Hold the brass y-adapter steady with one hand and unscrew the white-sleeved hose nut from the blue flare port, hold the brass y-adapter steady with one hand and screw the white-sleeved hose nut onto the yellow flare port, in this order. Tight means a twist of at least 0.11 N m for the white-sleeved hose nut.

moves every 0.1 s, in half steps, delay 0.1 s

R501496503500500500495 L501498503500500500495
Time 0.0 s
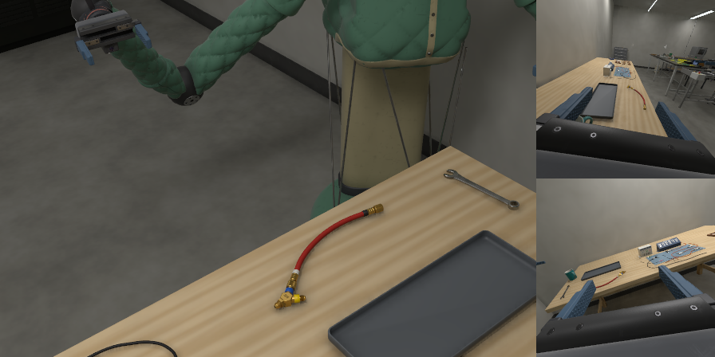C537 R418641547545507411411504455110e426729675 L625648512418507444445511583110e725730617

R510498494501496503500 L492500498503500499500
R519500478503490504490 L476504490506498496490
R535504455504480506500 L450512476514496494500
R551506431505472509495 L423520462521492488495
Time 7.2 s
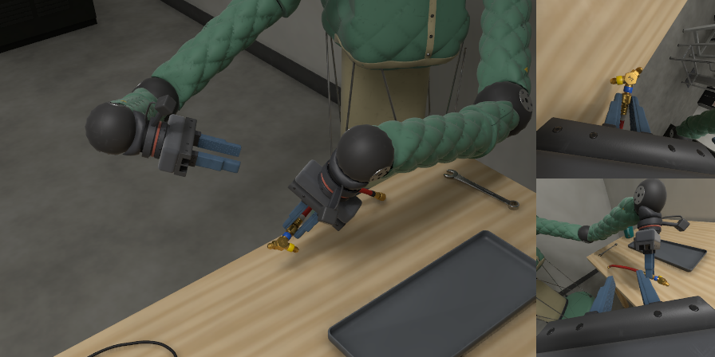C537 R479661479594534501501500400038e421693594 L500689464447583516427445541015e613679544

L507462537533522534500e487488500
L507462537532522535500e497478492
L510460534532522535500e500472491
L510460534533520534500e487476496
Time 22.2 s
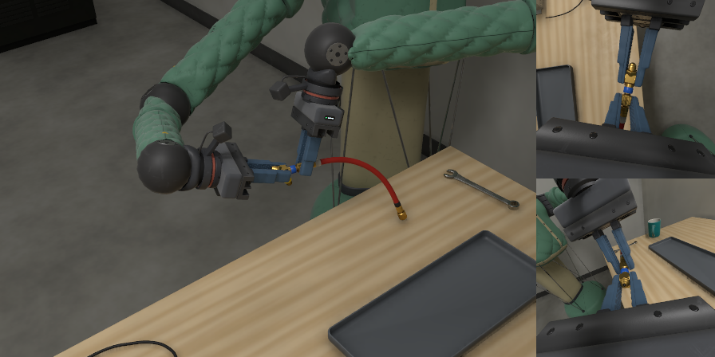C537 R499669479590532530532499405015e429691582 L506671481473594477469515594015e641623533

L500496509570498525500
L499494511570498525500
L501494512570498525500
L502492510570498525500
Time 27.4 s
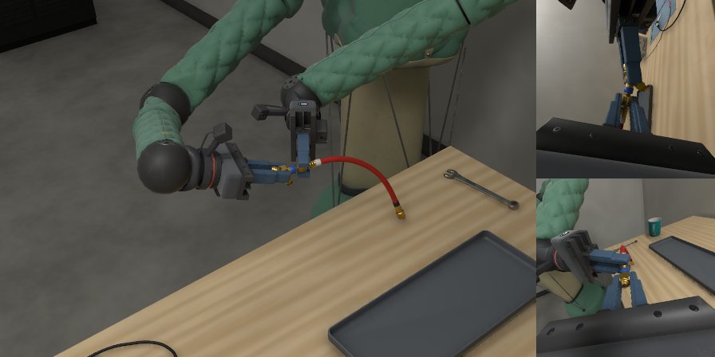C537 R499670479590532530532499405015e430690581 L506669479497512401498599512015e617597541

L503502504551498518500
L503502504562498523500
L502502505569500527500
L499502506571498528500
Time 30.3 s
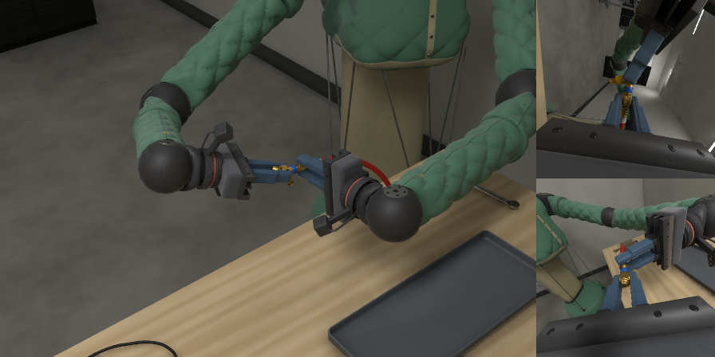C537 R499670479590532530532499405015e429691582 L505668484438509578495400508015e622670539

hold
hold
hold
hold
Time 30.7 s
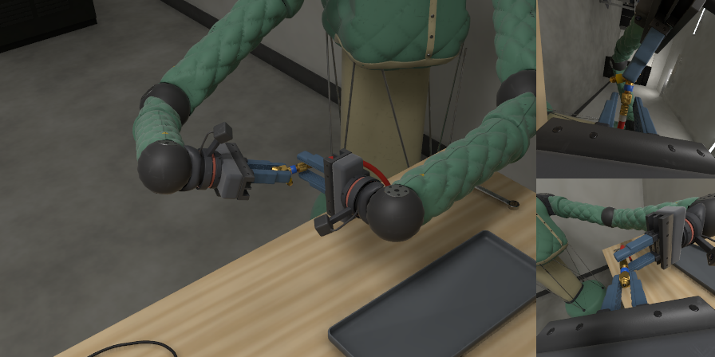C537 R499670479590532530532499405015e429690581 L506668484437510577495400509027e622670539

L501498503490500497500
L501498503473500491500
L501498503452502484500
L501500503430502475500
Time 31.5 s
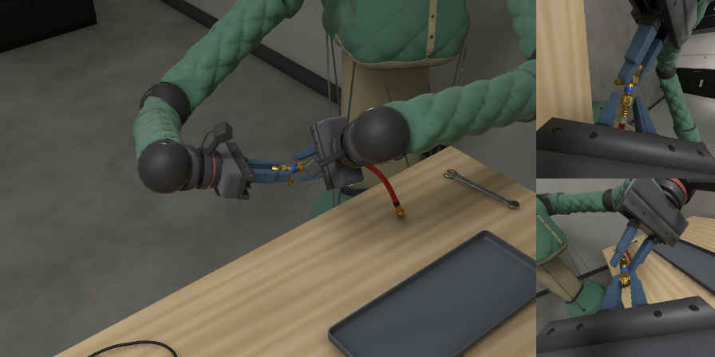C537 R499669479590532530532499405015e429690582 L505670484447564555478427564027e632650534

L503498493413500469500
L504498495415502470500
L504496495416502468500
L504496495413502469500
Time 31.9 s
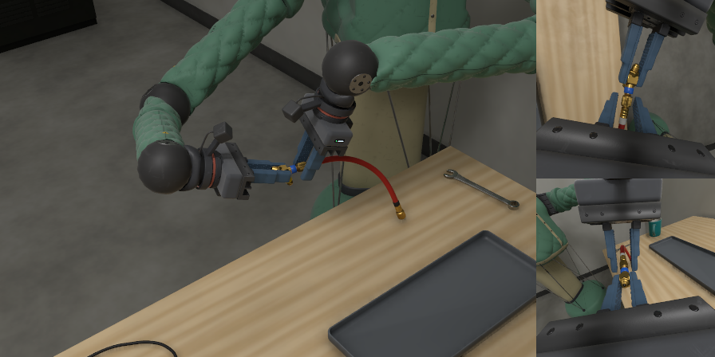C537 R499669479590532530532499405015e429690581 L505671482466594497468491595027e640630533

L505492494413502469500
L507492495415502470500
L504492495415502470500
L504492497416500468500
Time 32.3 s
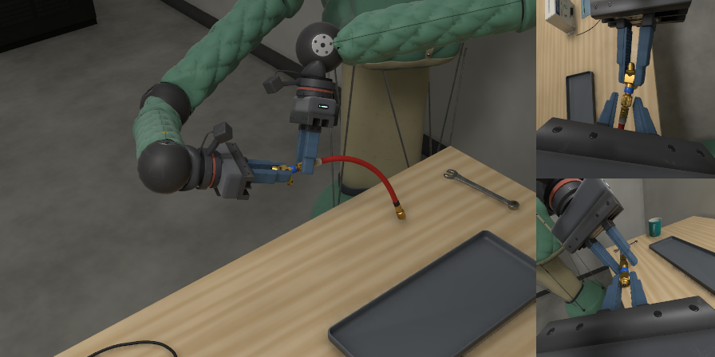C537 R499669479590532530533499405015e429690581 L506670480484580442475554580027e639608535

L504490497416500468500
L503490499413502469500
L502490501422502473500
L501490503439500479500
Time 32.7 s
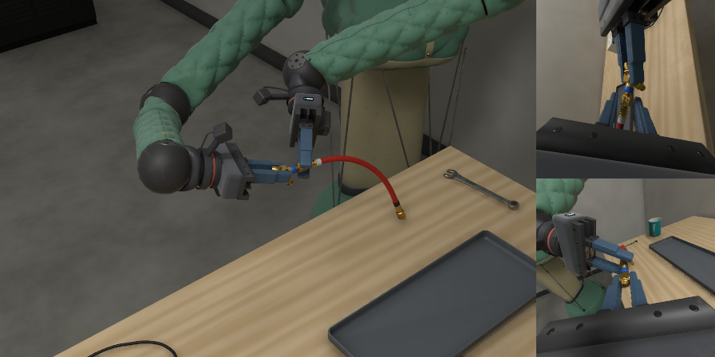C537 R499670479590532530533499405015e430690581 L506669479495540409489591541027e626596540

L502492501460498485500
L504494502
L504494502496500498473
L503496504
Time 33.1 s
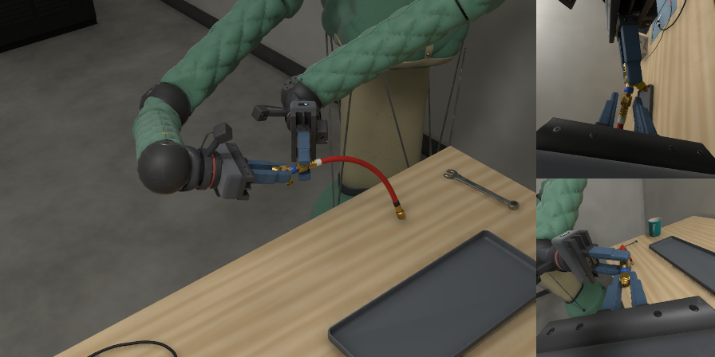C537 R499670479590532530533499405015e430690581 L506669479497511401499599511027e616595542

hold
hold
hold
hold
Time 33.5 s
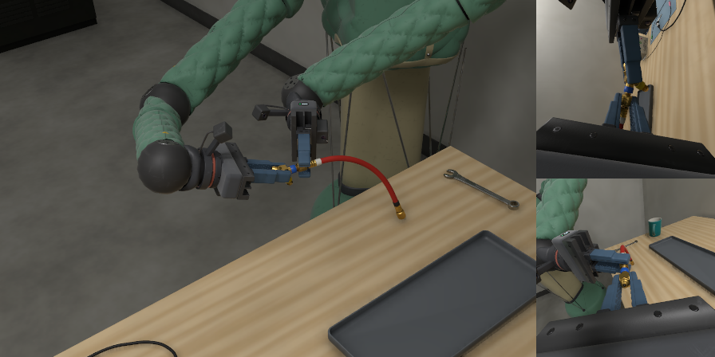C537 R499669479590532530532499405015e429690581 L506668479497511401499599511015e616594542

L503496504505498503500
L503498504514498507500
L503500504531500513500
L503502504550500520500
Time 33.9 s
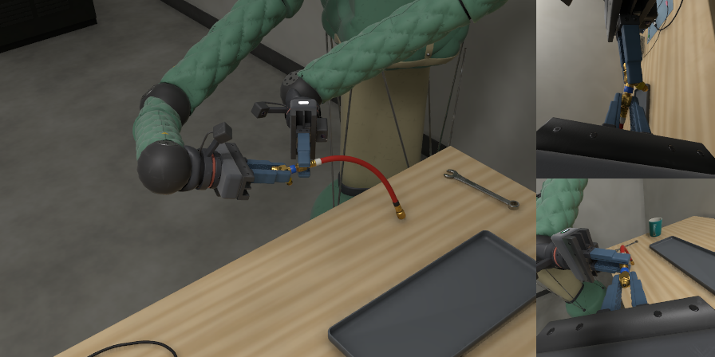C537 R499669479590532531533499406015e430690581 L506669479498516401497599516015e617595541

L502502505564498524500
L500502504568498524500
L499502506570500525500e548548483
L499502506569500527500
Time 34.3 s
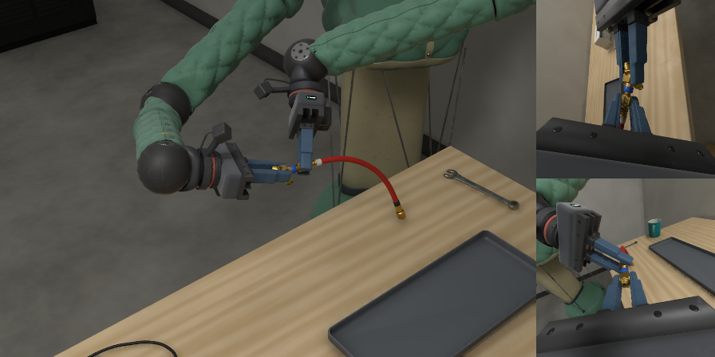C537 R499669479590531530532499405016e430691581 L506670480492560420482578560015e630599538

L498500508569498527500
L500500509569498527500
L500500509569498527500
L500498509569498527500
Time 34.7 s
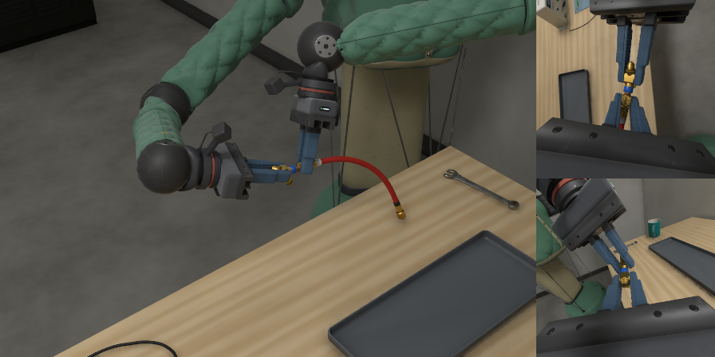C537 R499669479590531530532499405016e429691582 L506671481481587454472541587015e640610535

L500496509568498524500
L499496511570498525500
L499496511571498528500
L500494509567498526500
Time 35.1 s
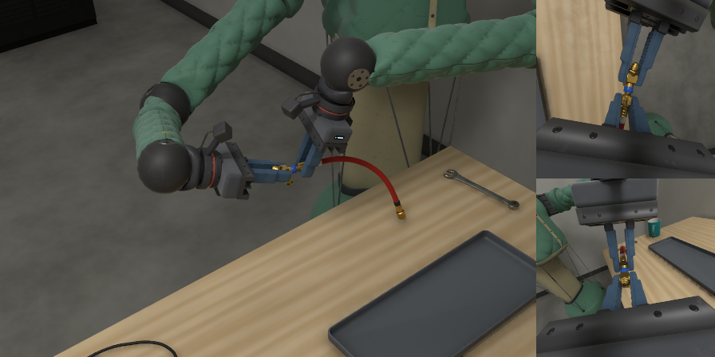C537 R499669479590532530532499405016e429690582 L506671482466594501468487594015e641627533

L502492510568498524500
L500492509568498524500
L500492509570498525500
L503492508570498525500
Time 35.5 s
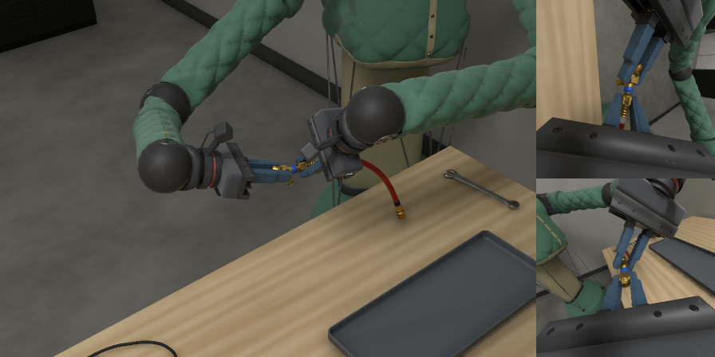C537 R499669479590532530532499405016e429690582 L506670483450575544474439575015e635644533

L503490508570498525500
L504490506569498527500
L502492505562500523500
L502494505549500517500
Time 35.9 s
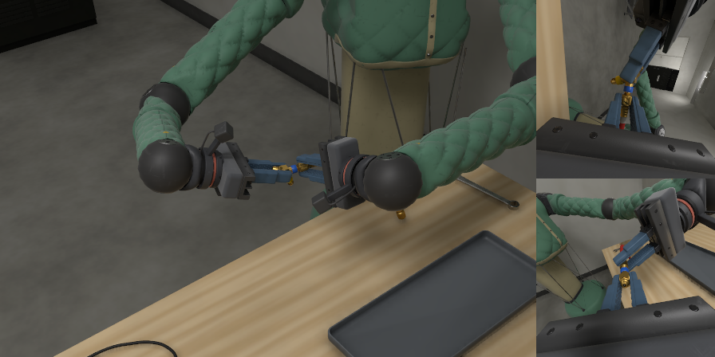C537 R499669479590533530532499405016e429690582 L505669484440535572487407534015e627661536

L502494505531500510500
L505494504
hold
hold
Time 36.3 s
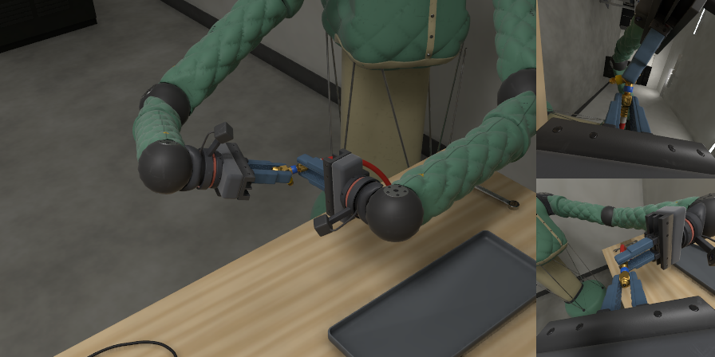C537 R499670479590532530532499405015e429690582 L505668484438510578495401509015e623669539

hold
L503498504499500502512
hold
hold
L503496504498500499500
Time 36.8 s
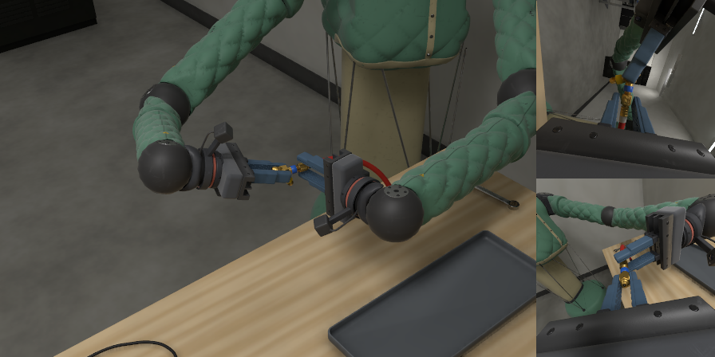C537 R499670479590532530532499405015e429690582 L506669484437509577496400508027e623669539

L502498505489500495500
L500498504474500490500
L501498503452502484500
L500502500432502476500
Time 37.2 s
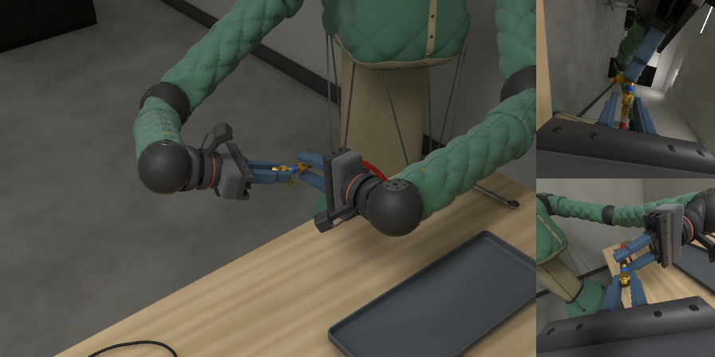C537 R499670479590532530533499405015e429690581 L506669484438515577493401514027e624667538

L503502499417502469500
L504502497411502468500
L504502495415502470500
L503500493413502469500
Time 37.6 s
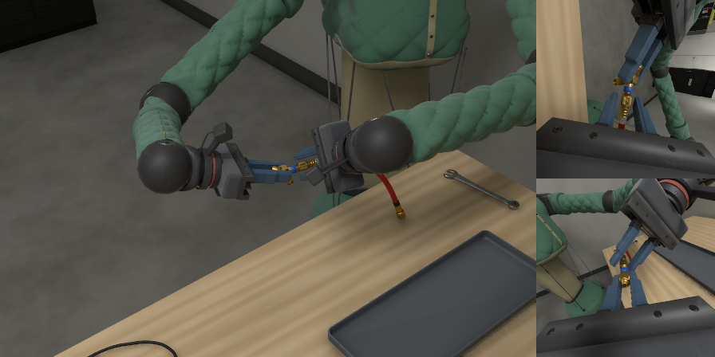C537 R499669479590532530533499405015e429690582 L505670484445559559479421558027e633649534

L503500493413500469500
L505498494415500470500
L506496496415502470500
L504494495414502467500
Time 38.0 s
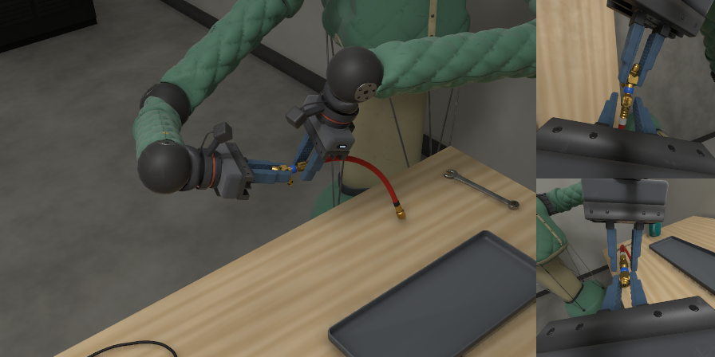C537 R499669479590532530532499405015e429690581 L506671482464593505468483593027e641629533

L505494494414502467500
L504492495413502469500
L504492495413502469500
L504492497413502469500
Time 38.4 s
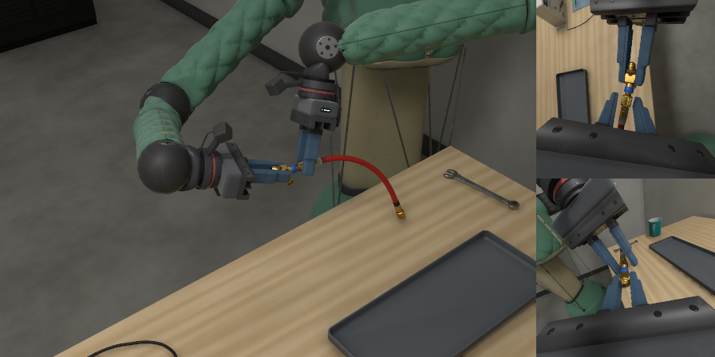C537 R499669479590532530533499405015e429690581 L506671480483584449473546585027e639607536

L504490495413500469500
L504490497415500470500
L502490501423500471500
L501492503438500477500
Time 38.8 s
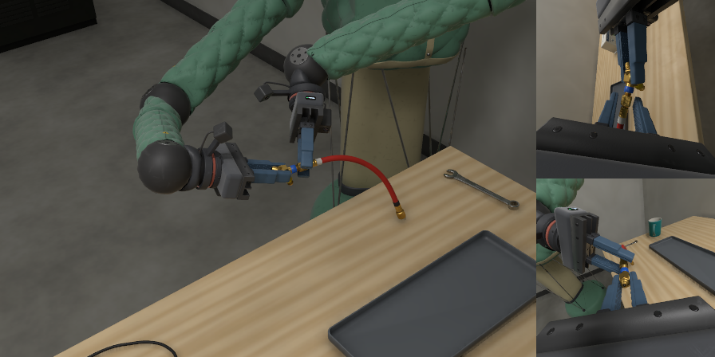C537 R499669479590532530533499405015e430690581 L507669479495541409488590541027e625595540

L502490501460500487500
L503494504
L503496504496500498473e482510500
hold
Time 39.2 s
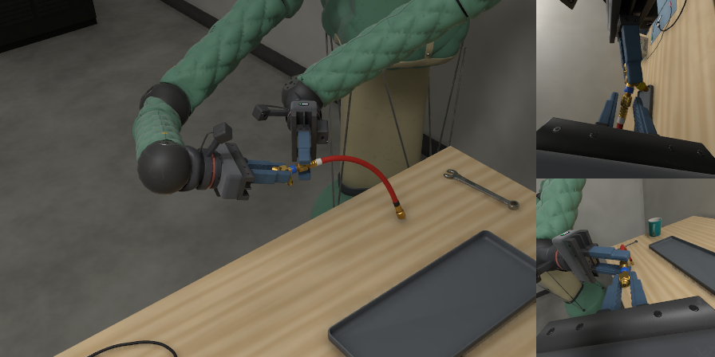C537 R499670479590532530533499405015e430690581 L506668479497511401498599511027e615593543

hold
hold
hold
L504496502
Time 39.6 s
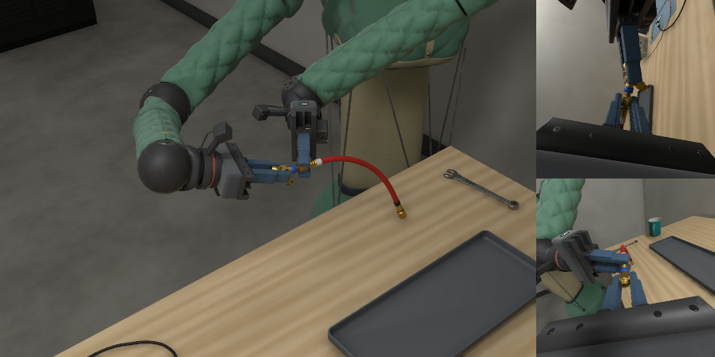C537 R499670479590532530532499405015e430690581 L506669479497511401499599511015e614592543

L504496502505498503500
L504498502514498507500
L503500504531498513500
L503502504551498518500
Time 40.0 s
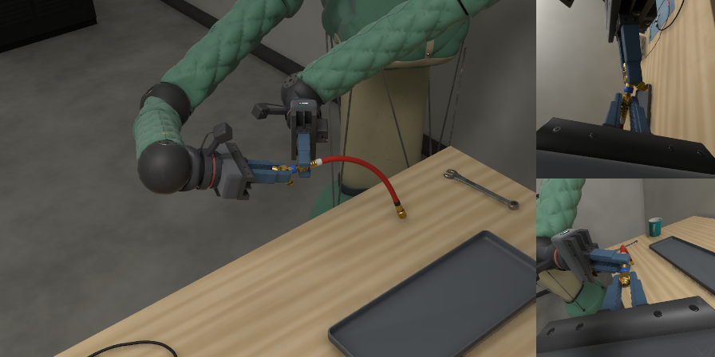C537 R499669479590532531533499405015e430690581 L507669479497516401497599516015e616592542

L503502504566500525500
L502502505569500527500
L501502507569498527500
L498502508570498525500e539556483
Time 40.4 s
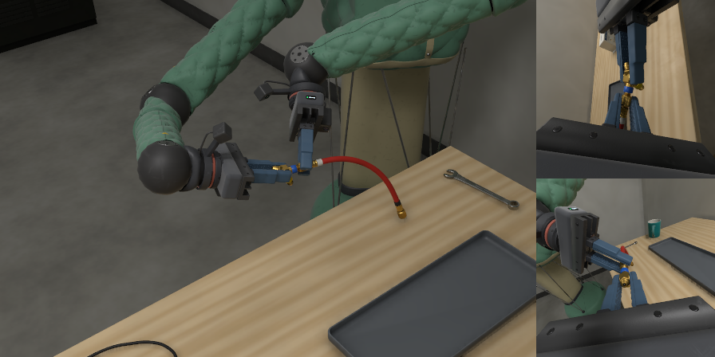C537 R499669479590531530532499405016e430691581 L507670480493555417484582555015e630597539

L498502508572498526500e535566484
L498500508569498527500e526576484
L500500509569498527500
L500498509569498527500
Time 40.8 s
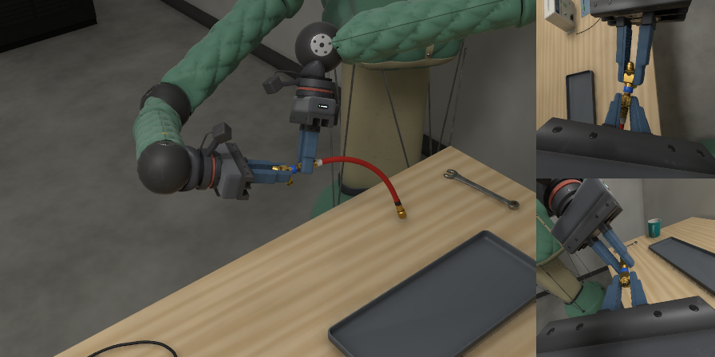C537 R499669479590531530532499405015e430691581 L506671480484584448473547584015e639607536

L499498511569498527500
L499496511570498525500
L499496511570498525500
L500494509572498526500
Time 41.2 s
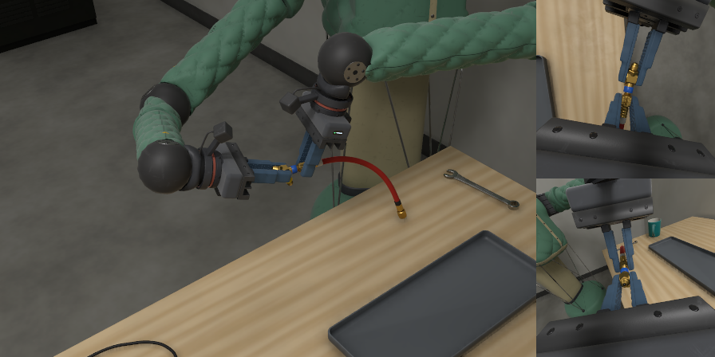C537 R499669479590532530532499405016e429691582 L506671482466594500468489594015e641625533

L502494510571498528500
L502492510569498527500
L502492510568498524500
L502490510570500525500
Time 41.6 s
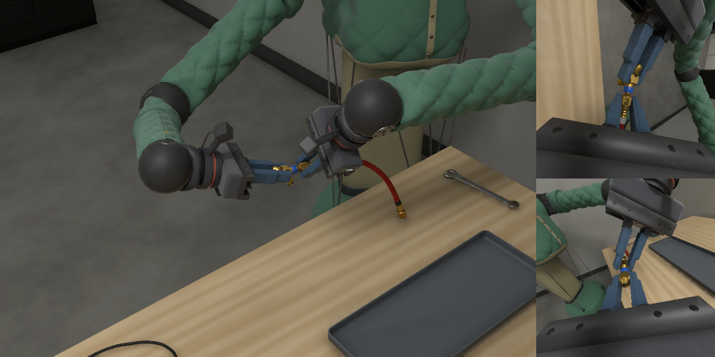C537 R499669479590533530532499405016e429690581 L506670483450575544474439575015e636643533

L503490508570500525500
L504490506570498525500
L504492506562498523500
L504492506549500519500
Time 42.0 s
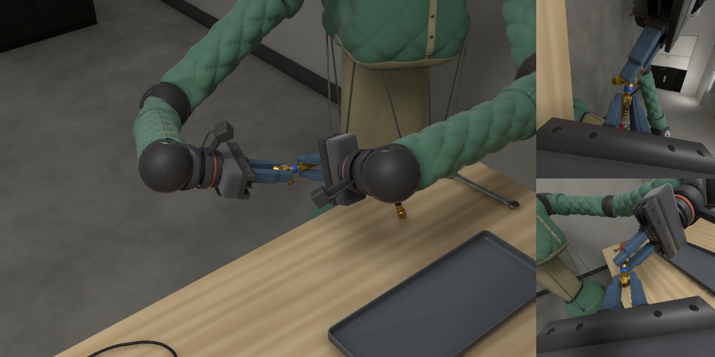C537 R499669479590533530532499405016e429690581 L506669484440535572487407534015e627660536

L502494505532500511500
L503494504
hold
L505496504
